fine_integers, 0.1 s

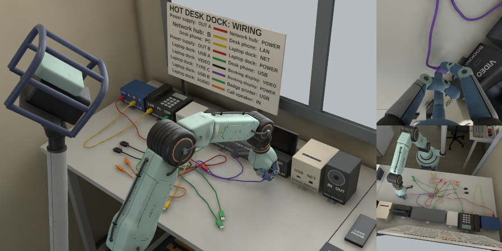R 579 -79 45, 20 0 -98, 98 -3 20, 19, tips 0 28 102, 12 4 148, -12 5 148. Base. Camera -501 -759 1179, 59 56 -58, 65 -76 -7
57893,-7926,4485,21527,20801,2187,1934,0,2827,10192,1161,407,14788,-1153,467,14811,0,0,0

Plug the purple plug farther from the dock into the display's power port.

60334,-7888,4387,21460,20808,2267,424,0,2827,10190,-836,127,13769,894,317,13794,-4,8,0
